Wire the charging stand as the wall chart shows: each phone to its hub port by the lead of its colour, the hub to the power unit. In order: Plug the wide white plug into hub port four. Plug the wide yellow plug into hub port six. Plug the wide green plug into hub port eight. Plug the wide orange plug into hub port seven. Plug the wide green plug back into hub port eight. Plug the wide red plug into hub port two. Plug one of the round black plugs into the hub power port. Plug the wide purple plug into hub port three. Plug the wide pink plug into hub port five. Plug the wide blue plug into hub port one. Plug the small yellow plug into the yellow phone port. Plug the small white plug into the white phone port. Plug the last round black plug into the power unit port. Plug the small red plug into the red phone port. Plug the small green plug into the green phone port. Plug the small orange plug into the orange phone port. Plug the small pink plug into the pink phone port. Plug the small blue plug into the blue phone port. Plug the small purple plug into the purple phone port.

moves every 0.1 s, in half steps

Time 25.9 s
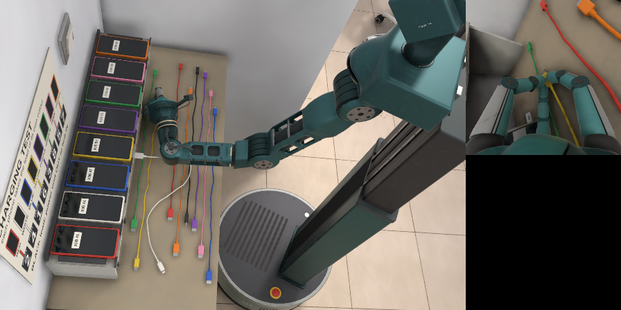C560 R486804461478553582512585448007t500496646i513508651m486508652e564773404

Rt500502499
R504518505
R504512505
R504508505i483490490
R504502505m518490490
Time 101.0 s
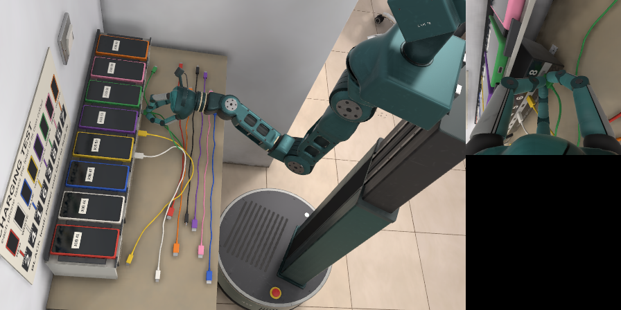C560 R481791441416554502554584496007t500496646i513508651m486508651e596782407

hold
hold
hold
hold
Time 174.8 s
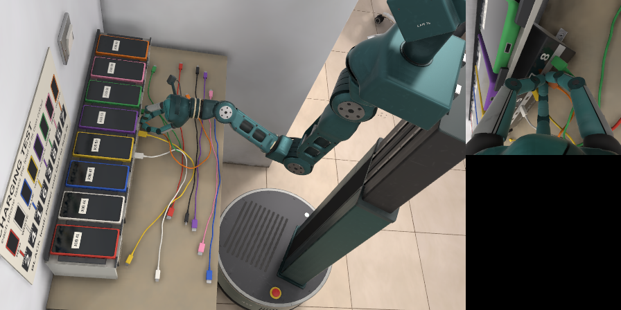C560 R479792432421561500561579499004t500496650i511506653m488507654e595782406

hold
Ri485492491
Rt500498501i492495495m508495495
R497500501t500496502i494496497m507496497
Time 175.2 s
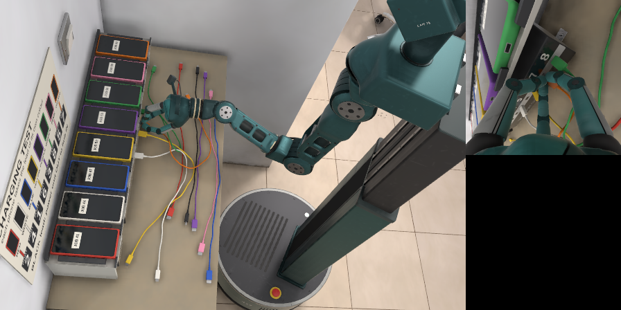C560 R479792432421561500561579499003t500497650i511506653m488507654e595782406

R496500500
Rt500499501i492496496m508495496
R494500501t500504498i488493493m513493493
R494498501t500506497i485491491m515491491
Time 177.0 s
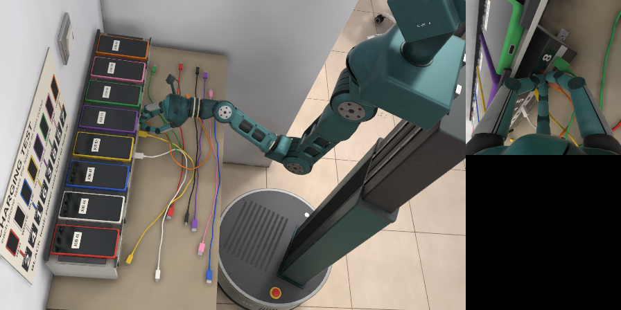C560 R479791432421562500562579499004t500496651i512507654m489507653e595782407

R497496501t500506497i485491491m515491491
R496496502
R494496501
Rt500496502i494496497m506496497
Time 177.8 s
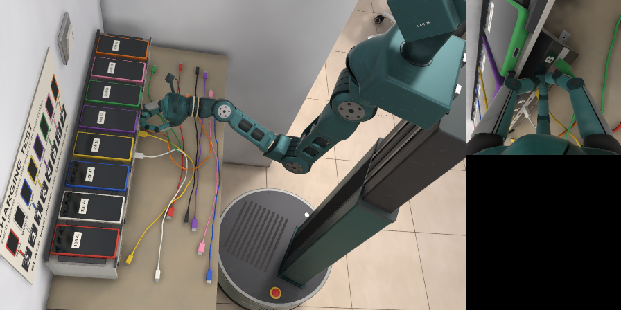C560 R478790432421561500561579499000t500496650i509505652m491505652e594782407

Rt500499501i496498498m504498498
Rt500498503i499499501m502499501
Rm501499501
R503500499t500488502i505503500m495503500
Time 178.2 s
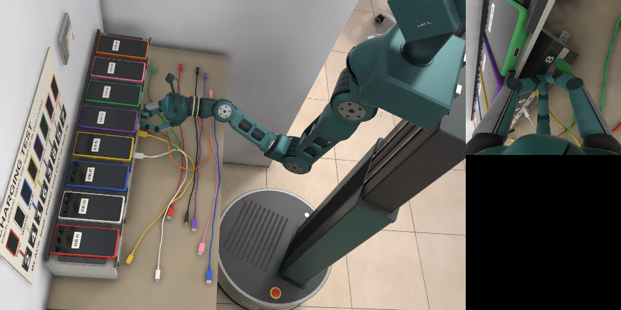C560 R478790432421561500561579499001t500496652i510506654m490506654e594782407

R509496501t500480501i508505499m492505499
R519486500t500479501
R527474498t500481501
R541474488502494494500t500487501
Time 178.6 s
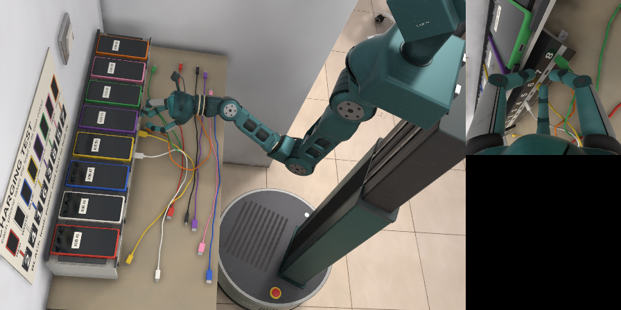C560 R483786432421562499562579499028t500473652i517510653m483510653e597782406

R558486473504486486500t500500501
R562494459507478478500t500507501
R554496449508470472500t500508500
R538496444512466467500
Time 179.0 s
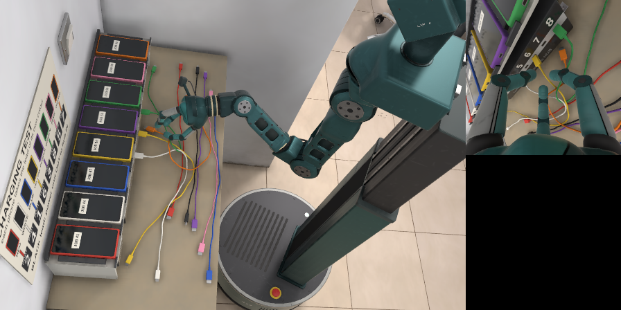C560 R495785422434574490573567516025t500478653i518510653m482510653e601782404

R524500444512464463500
R517502444513462458500t500501500
R512504444514462457500
R510504447513464458500
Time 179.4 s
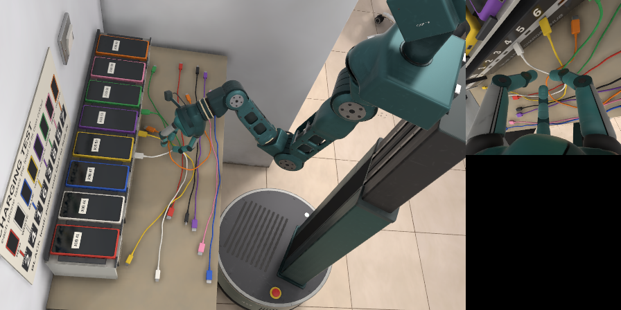C560 R500786410462591485581541542025t500479652i518510653m482510653e588781409

R509504453510470462500
R506514468507480474500
R501530487
R501530498499498497500
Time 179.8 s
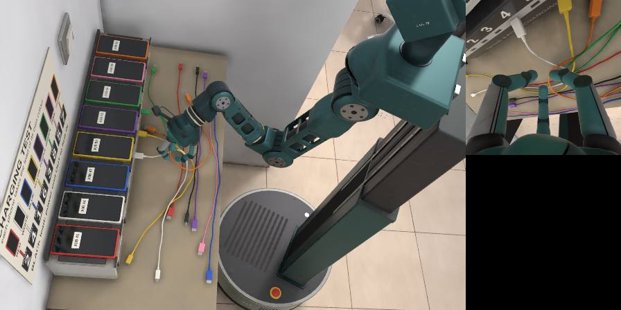C560 R501791405478597486580526553025t500479652i518510653m482510653e579779409

R500516500
R500504500
hold
hold
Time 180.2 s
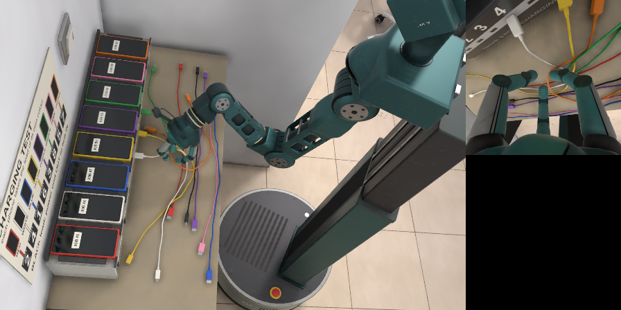C560 R501792405478596485580526553025t500479652i518510653m482510653e580779409

hold
R500500500500498500500i499499500m501499500
R504502500500488500500t500502500i497498499m503498499
R509506501500476500500t500506497i492496496m508495496
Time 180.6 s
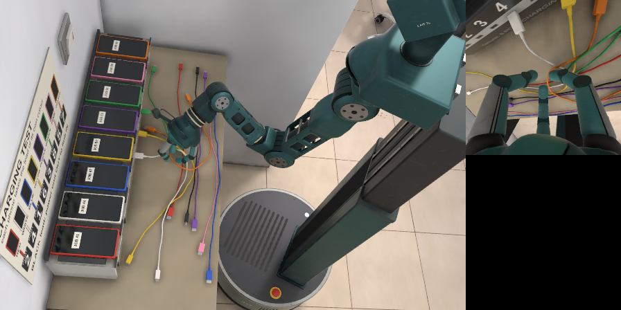C560 R502792404479596484577526558021t500480652i516509652m484509652e580779409

R511508502500472500500t500502499i498499499m503498499
R511508502500470500500t500500501i501501501m499501501
R513508501500470500500t500498502
R513508501500470500500
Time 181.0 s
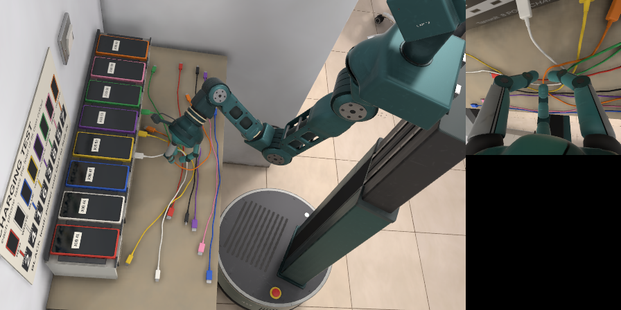C560 R505794405483596480562526574020t500482653i516509652m485509652e578779411

R512508500500472500500
R511510502501474498500
R506514502501482498500
R503520499
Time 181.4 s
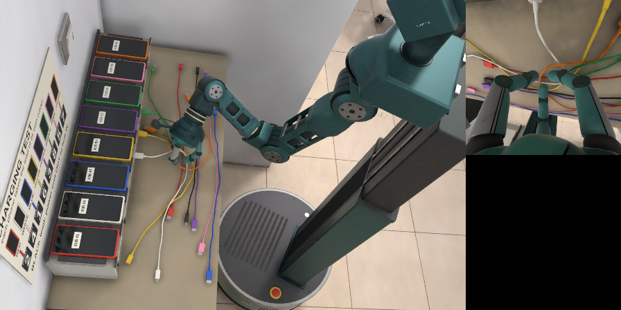C560 R506797405487597478550526583020t500481653i516509652m484509653e577778413

R501524498
R500524500
R500522500
R500520500
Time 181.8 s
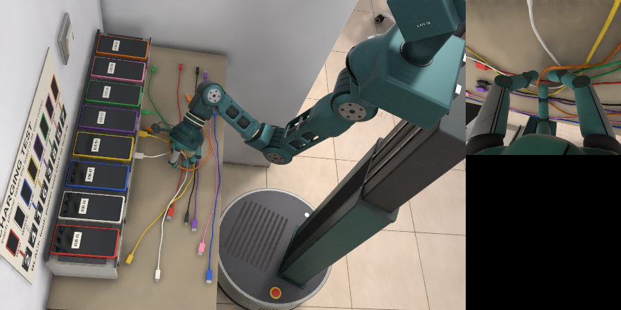C560 R506802405487597478550526583020t500481653i516509652m484509653e579779412

R500514500
hold
hold
hold
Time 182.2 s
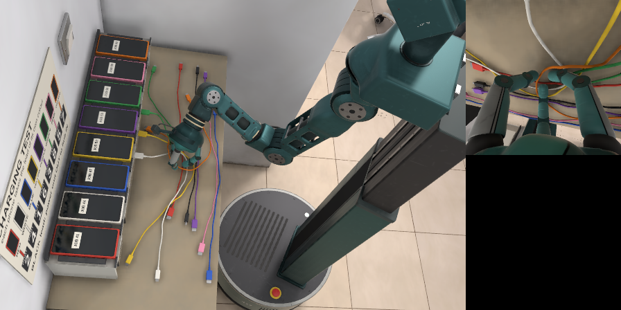C560 R506803405487597478550526583020t500481653i516509652m484509653e580779412

Rt500506500i496498500m505497500
hold
Rt500506500i495497500
Rt500506500i495497500m505497500
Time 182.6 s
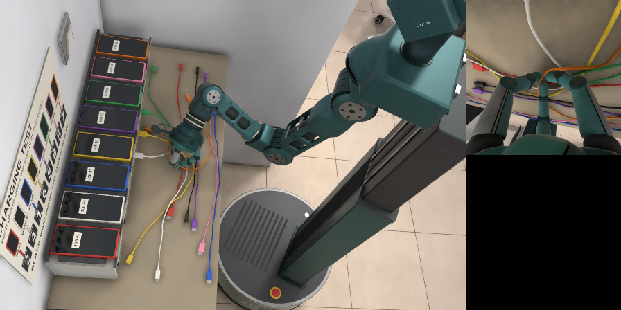C560 R506803405487597478550526583010t500488653i512507653m489506653e580779412

Rt500506500i495497500m505497500
Rt500506500i495497500m505497500
Rt500507499i494497499m506496499
Rt500508499i493496499m507496499
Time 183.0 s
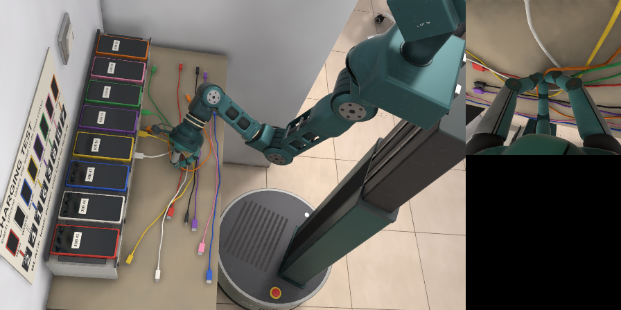C560 R506803405487597478550526583003t500491654i509505654m491505655e580779412

Rt500504498i493496498m508495498
Rt500506497i494497497m506496497
Rt500511495i489494494m511494493
Rt500513494i487492492m513492491
hold
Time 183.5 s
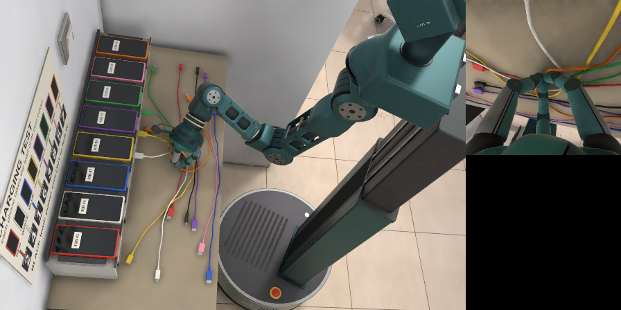C560 R506803405487597478550526583000t500492655i508505654m493504655e580779412

hold
hold
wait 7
R500492500
R500482500
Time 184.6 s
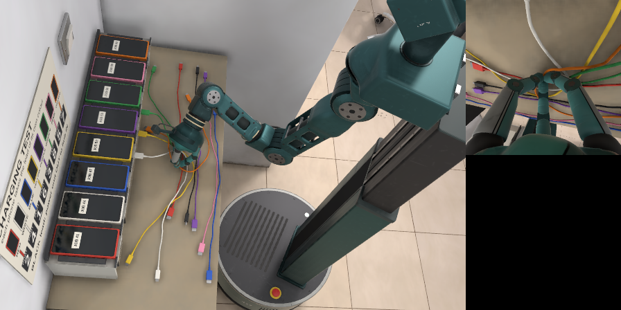C560 R506802405487597478550526583000t500492654i508505654m493504654e579779412

R498472503
R496466507
R495462511
R495462511
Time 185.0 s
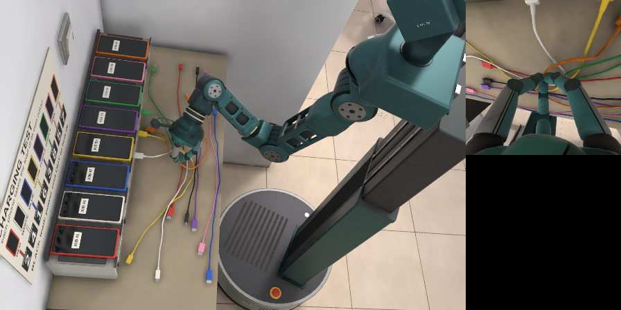C560 R506795406487597478550526583000t500493654i508505654m493504654e576778413

R497476508
R498490503
hold
hold
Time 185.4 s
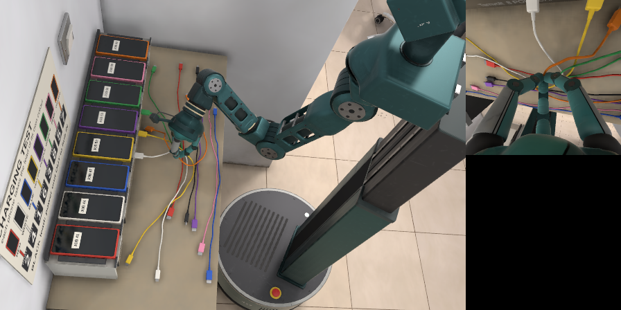C560 R505792407487597478550526583000t500493654i508505654m493504654e574777414

hold
R496482507497504501500
R493464515496508502500
R491456518495510504500
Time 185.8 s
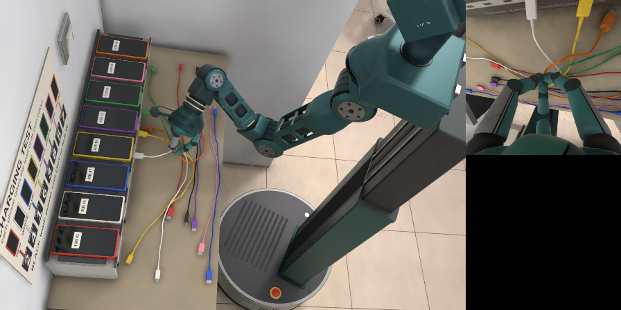C560 R504787409485596477553528580000t500493654i508505654m493504654e572776416

R492456516495510504500
R491454518495510504500
R491454518495510504500
R491454518494510506500
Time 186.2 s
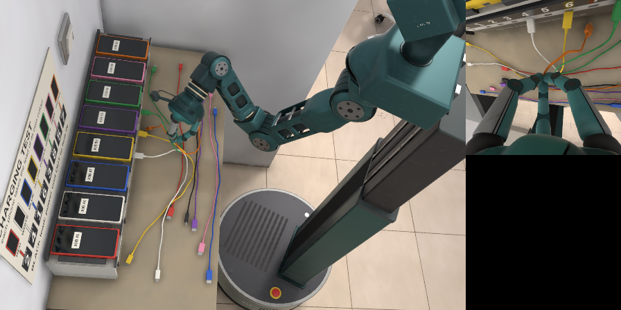C560 R502777413480595474558533575000t500493654i508505654m493504654e568774419

R491456518491510506500
R491454518491508506500
R491454518494508506500
R491454518493508507500
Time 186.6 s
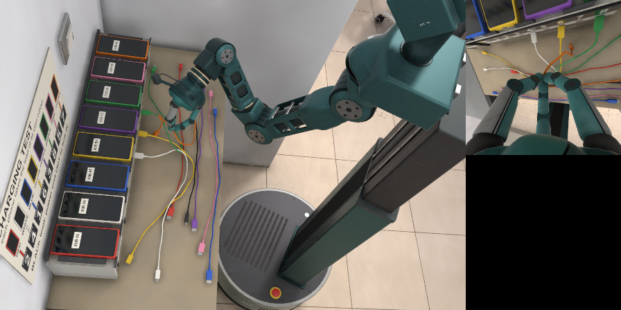C560 R500767416474592471561539569000t500493654i508505654m493504654e565771424

R495456516490508508500
R495454516490506508500
R495454516492506509500
R493454515492506509500
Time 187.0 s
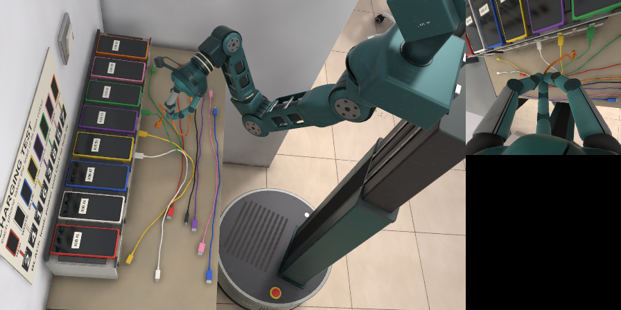C560 R499758420466588466561548563000t500493654i508505654m493504654e563768428

R494456513490506508500
R497456515492506509500
R500458514493506507500
R500456514493504507500
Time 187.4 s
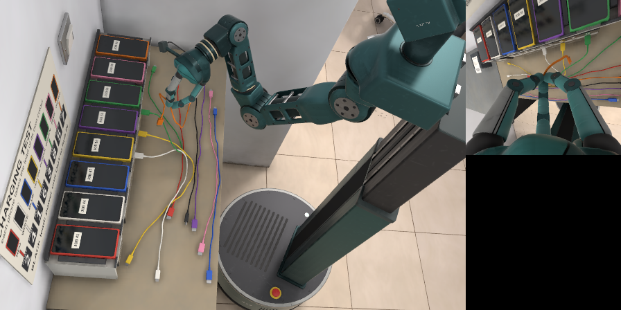C560 R498748423460584462561555557000t500493654i508505654m493504654e561766433

R501460513494504506500
R502476508
R501492503
hold
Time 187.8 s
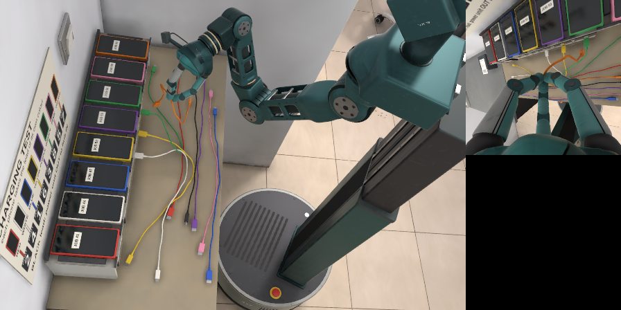C560 R498744424458582461561557555000t500493654i508505654m493504654e560763436

hold
hold
hold
hold
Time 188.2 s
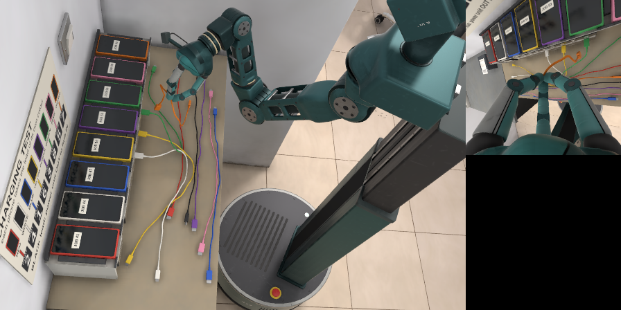C560 R498744424458582461561557555000t500493654i508505654m493504654e560763436

hold
hold
hold
hold
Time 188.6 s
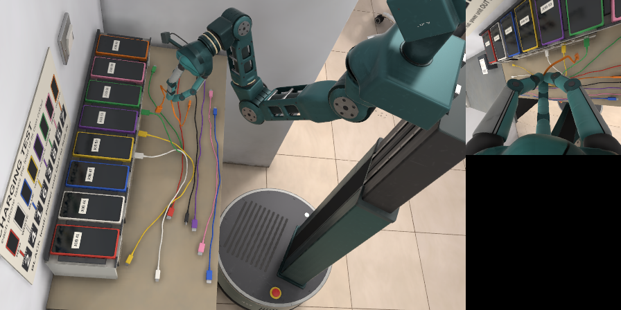C560 R498744424458582461561557555000t500493654i508505654m493504654e560763436

hold
hold
R504504527501502498500
R510510551502504497500
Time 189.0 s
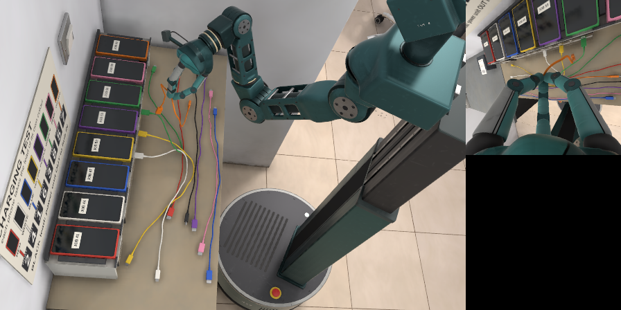C560 R498744428458583462562556555000t500493654i508505654m493504654e560763437

R511514564505504496500
R511514564505504496500
R509516560506506494500
R508520555505506492500
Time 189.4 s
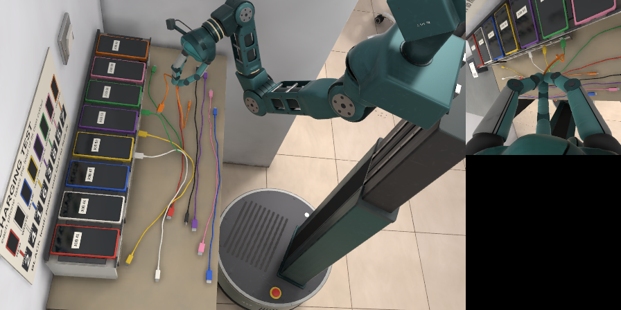C560 R501748441460585467566552555000t500493654i508505654m493504654e562762442

R507522552505504492500
R504522553507504493500
R506522554507506493500
R506524554507506493500
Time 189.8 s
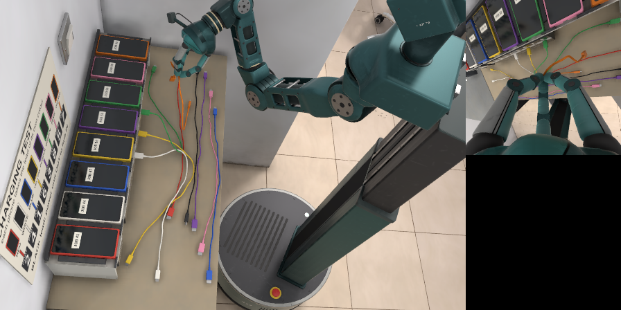C560 R502753452464589472570546554000t500493654i508505654m493504654e564760446

R505528551508504491500
R503532547509504489500
R503536547509506489500
R503538543509506489500
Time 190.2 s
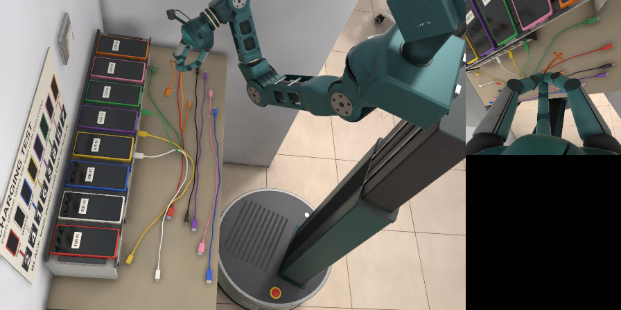C560 R503760463470593478575537554000t500493654i508505654m493504654e564759448

R505542529509504489500
R503546514508504488500
R503546495506504490500
R506542480506502494500
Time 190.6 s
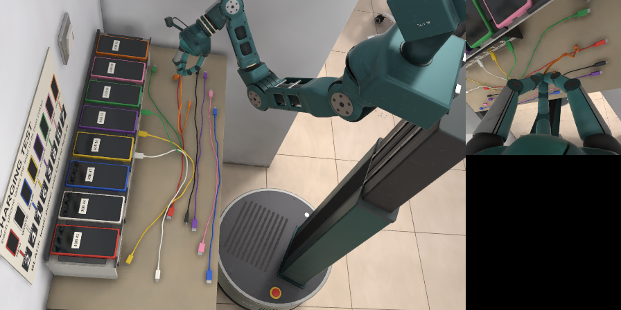C560 R504770465476596484579529554000t500493654i508505654m493504654e565761446

R513544465504502498500
R515550455502504497500
R519558448
R521562445
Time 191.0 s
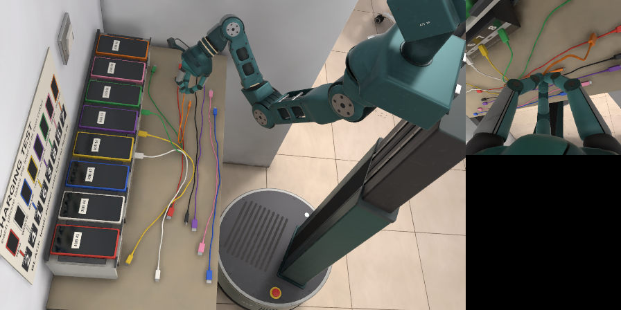C560 R508781455478596486581526553000t500493654i508504654m493504654e570769437

R522562443
R521560445
R518554450
R514546459
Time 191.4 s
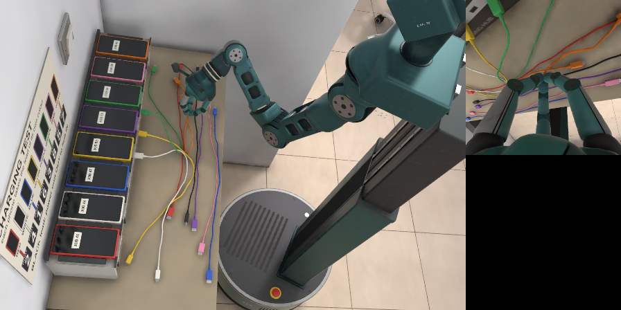C560 R512794444478596486581526553000t500493654i508504654m493504654e579776425

R508534472
R506524483
R503512492
hold
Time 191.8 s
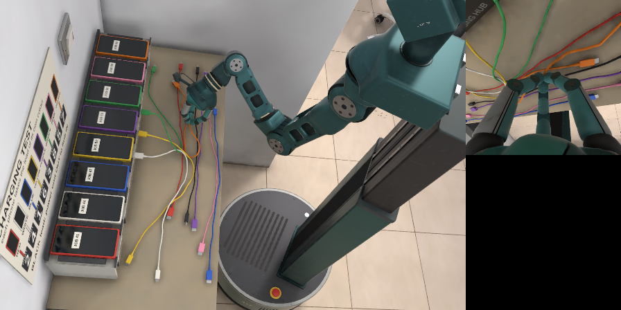C560 R513798441478596485581526553000t500493654i508504654m493504654e583778420

hold
R500500500
hold
hold
R495484511
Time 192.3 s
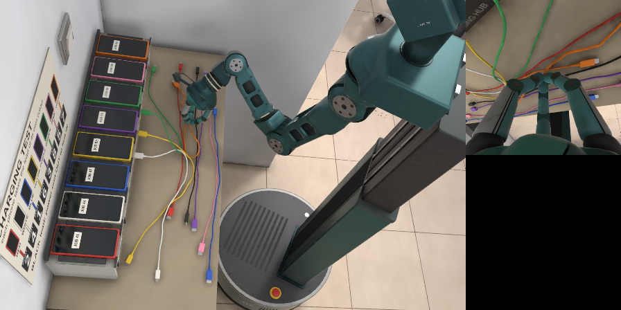C560 R513798441478596485581526553000t500493654i508504654m493504654e583778420

R490466522501498498500
R481446537
R474432552
R467422562500498500500
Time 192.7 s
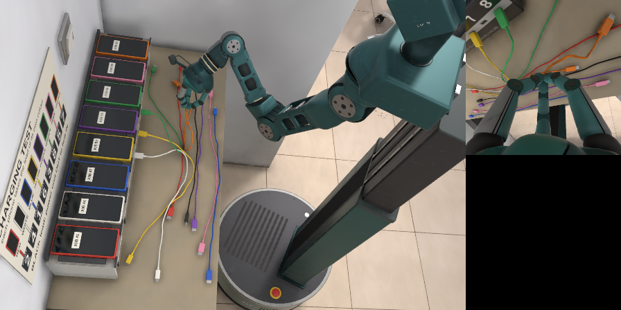C560 R508785450479597486580526554000t500493654i508504654m493504654e575774429

R463420564
R461424561499496502500
R458430554498494503500
R461444542498496503500
